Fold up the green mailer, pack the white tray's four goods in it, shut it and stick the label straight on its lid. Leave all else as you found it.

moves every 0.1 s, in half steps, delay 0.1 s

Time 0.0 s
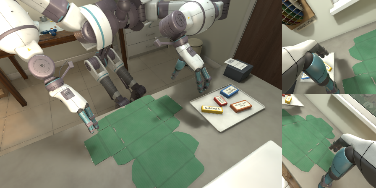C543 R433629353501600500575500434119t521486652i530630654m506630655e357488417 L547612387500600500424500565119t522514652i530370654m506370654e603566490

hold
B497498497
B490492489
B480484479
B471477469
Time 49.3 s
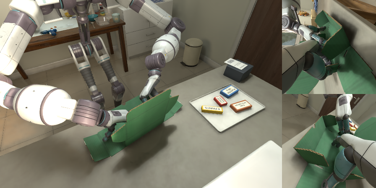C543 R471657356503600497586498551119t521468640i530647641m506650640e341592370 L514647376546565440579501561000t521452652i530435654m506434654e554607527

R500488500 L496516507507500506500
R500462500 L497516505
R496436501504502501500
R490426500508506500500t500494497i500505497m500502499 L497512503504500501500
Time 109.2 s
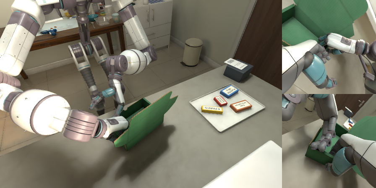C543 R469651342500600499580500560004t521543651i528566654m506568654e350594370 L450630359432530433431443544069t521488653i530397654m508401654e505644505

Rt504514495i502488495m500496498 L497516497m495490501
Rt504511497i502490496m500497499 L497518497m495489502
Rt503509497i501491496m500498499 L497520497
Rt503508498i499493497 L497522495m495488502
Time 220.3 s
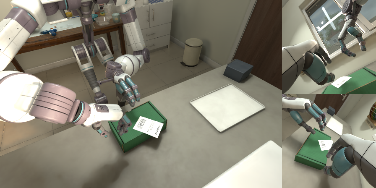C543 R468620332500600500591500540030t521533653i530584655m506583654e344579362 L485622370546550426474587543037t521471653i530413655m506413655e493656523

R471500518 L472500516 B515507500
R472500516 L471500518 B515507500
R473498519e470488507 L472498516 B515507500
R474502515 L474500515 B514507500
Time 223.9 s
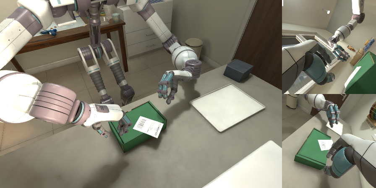C543 R469620332500600500591500540030t521533653i530584655m506583654e342576358 L522619370460543419554582517037t521471653i530413655m506413655e550635527

L497522448501538488500
L494524445501538488500
L492524445499538485500
L490524444499538485500
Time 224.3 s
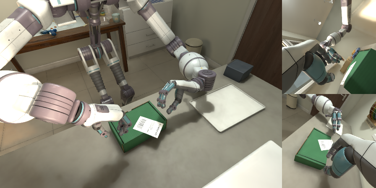C543 R469620332500600500591500540030t521533653i530584655m506583654e342576358 L521623360443546432563578500037t521471653i530413655m506413655e554631505

L492524445501536486500
L490526444501536486500
L490526444499538485500
L490530446499536485500
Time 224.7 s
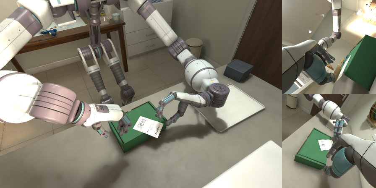C543 R469620332500600500591500540030t521533653i530584655m506583654e342576358 L519629350432551448567572481037t521471653i530413655m506413655e554622480

L493542459500526490500
L496552474502516492500
L498538491
L500512498501502496500
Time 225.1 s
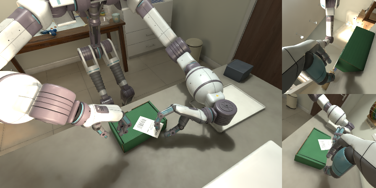C543 R469620331500600500591500540030t521533653i530584655m506583654e342576358 L517638343426554460567568469037t521471653i530413655m506413655e548612458

hold
L500500500
hold
hold
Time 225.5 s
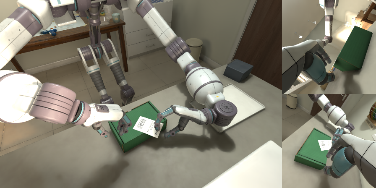C543 R469620332500600500591500540030t521533653i530584655m506583654e342576358 L517638343427555460568567469037t521471653i530413655m506413655e548611457

hold
L498500498
hold
hold
hold
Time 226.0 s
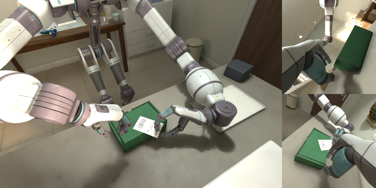C543 R469620332500600500591500540030t521533653i530584655m506583654e342576358 L517638342427555460568567469037t521471653i530413655m506413655e548611456

L488504506
L479506512
L472508514
L475502513
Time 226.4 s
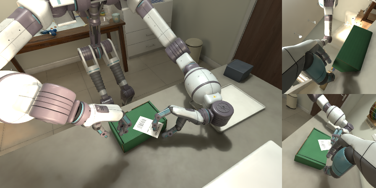C543 R469620332500600500591500540030t521533653i530584655m506583654e342576358 L514640344427556460568567470037t521471653i530413655m506413655e548612458

L475502511
L477502511e493520515
L479500510
L479500510
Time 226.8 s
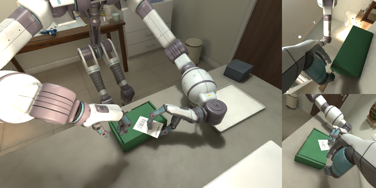C543 R469620332500600500591500540030t521533653i530584655m506583654e342576358 L509640346427556460568567469037t521471653i530413655m506413655e547616462

L486500507
hold
hold
hold
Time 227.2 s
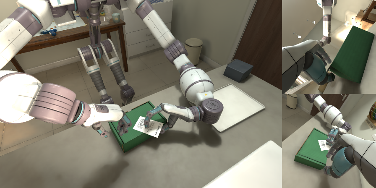C543 R469620332500600500591500540030t521533653i530584655m506583654e342576358 L507640347427556460568567470037t521471653i530413655m506413655e547618464

L502498498t500495500i500504500m500504500
L502496498t500494500i500506500m500506500
L502494498t500494500i500506500
L504494499t500495500i500506500m500506500
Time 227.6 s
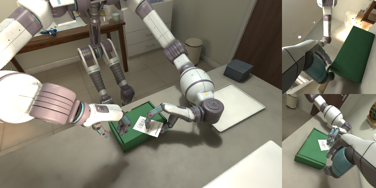C543 R469620332500600500591500540030t521533653i530584655m506583654e342576358 L507639347427555460568567469028t521466653i530418655m506418655e547618464

L505494497t500496500i500506500m500506500
L505494497t500496500i500506500m500506500
L504492499t500496500i500506500m500506500
L504490499t500496500i500506500m500506500
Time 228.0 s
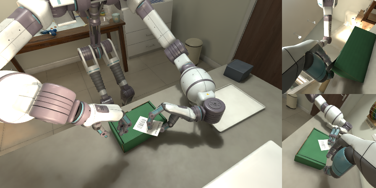C543 R469620332500600500591500540030t521533653i530584655m506583654e342576358 L508638346427555460568567469017t521461653i529425655m506425655e547617463

L504490499t500496500i500506500m500506500
L505490497t500495500i500506500m500506500
L505490497t500495500i500507500m500506500
L505490497t500495500
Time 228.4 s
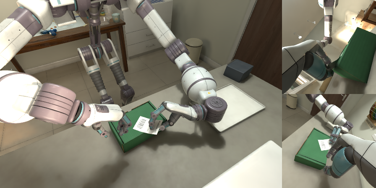C543 R469620332500600500591500540030t521533653i530584655m506583654e342576358 L509636346427555460568567469004t522456653i529432655m506432655e548616463

L504492499t500495500
L504492499t500495500
L504492499t500496499i500506498m500502499
L502492498t501489496i500512496m500504498
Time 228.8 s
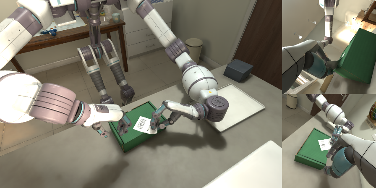C543 R469620332500600500591500540030t521533653i530584655m506583654e342576358 L510634346427555460568567469000t522452654i530433656m506435655e548615462

L502494498t501482492i499517493m500507496
L500494500t502479491i499517493m500507496
Lm501507497
hold
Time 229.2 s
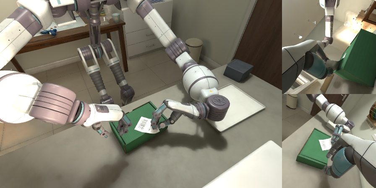C543 R469620332500600500591500540030t521533653i530584655m506583654e342576358 L510633346427555460568567470000t522451653i530436655m505437654e549615462

Lt502480493
Lm500506497
hold
hold
hold
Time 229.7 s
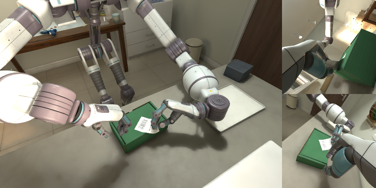C543 R469620332500600500591500540030t521533653i530584655m506583654e342576358 L510633346427555460568567470000t522450653i530436655m506437654e549615462

L502498502
hold
hold
hold
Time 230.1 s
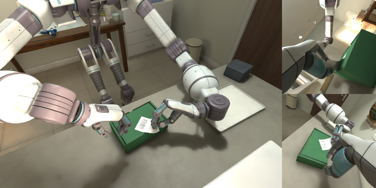C543 R469620332500600500591500540030t521533653i530584655m506583654e342576358 L510633346427556460568567470000t522450653i530436655m506437654e549615463

R507512532
R514526567500498500500
R518534586
R516532582
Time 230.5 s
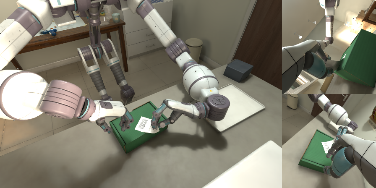C543 R470624340500600500591500541030t521533653i530584655m506583654e341577359 L510633346427555460568567470000t522450653i530436655m506437654e549615463

R513534569 L500500500
R509536553502498500500
R505538534
R502536519
